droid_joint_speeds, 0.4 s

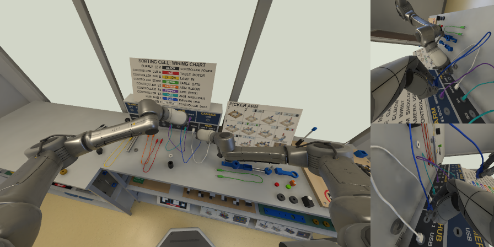R joints 46 51 -83 102 -17 -31 31, 664 -133 885, 73 -15 -66, 24 97 5, 2, tips 16 37 134, 17 63 135, 7 48 67, -11 47 60. L joints 52 43 -58 117 52 -44 -39, 638 -10 1030, 66 -22 -72, 29 96 -2, 2, tips 17 -39 134, 17 -65 136, 7 -49 67, -11 -46 60. Torso joints 798. Base. Camera 139 -4 1500, 72 -2 -70, -3 -100 0

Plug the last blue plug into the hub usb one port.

[-0.02, -0.09, 0.06, -0.27, -0.04, 0.20, 0.02, 1.00, 0.000, 0.000, -0.002, 0.000, 0.000, 0.000, 0.000, 0.000, 0.000, 0.000, 0.000, 0.000, 0.00, 0.00, 0.00, 0.00, 0.01, 0.00, 0.00, 1.00, -0.002, 0.026, 0.015, -0.006, -0.022, 0.015, 0.000, 0.000, 0.000, 0.000, 0.000, 0.000, -0.003, 0.000, 0.000, 0.000]
